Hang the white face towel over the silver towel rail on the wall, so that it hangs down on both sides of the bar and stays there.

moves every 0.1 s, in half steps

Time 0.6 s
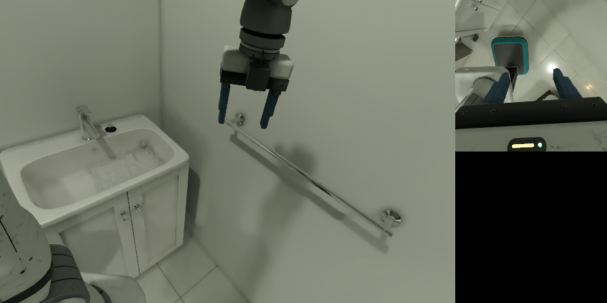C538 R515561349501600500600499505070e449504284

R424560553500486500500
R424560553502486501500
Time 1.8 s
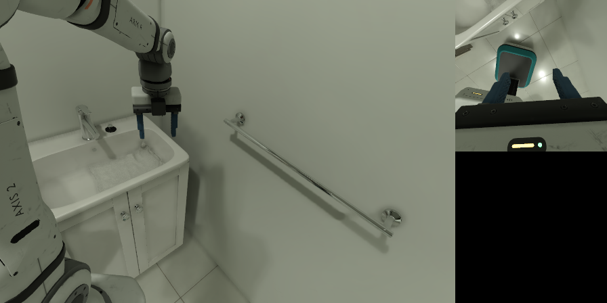C538 R468598382501600500594499533070e451505297

R425562556501486503500
R425562554502488501500
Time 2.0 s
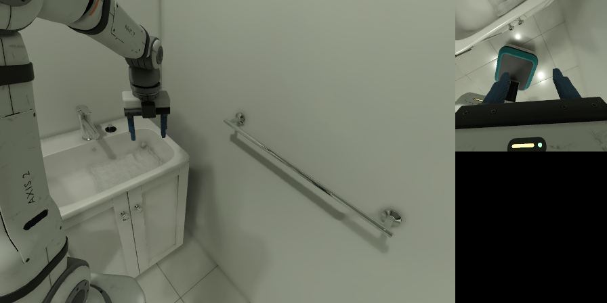C538 R460605388500600499593500538070e450506304

R425560554502488501500
R425560556502486501500
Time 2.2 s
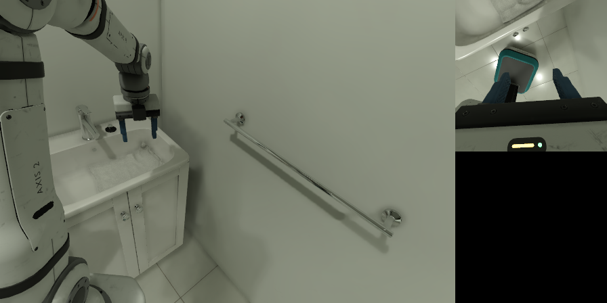C538 R452611393501600500591500542070e449508311

R425562556502486501500
R425562556502486501500
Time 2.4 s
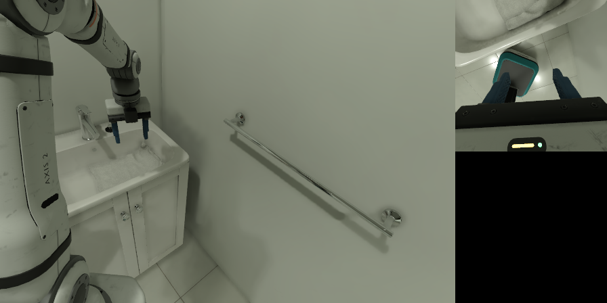C538 R444618399501600500588499547070e446511319

R425562556499488502500
R425560556499488502500
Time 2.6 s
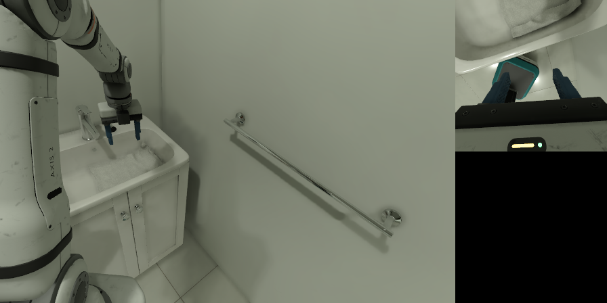C538 R436624404501600499586500551070e443515327

R425562556502486501500
R425564554502486501500
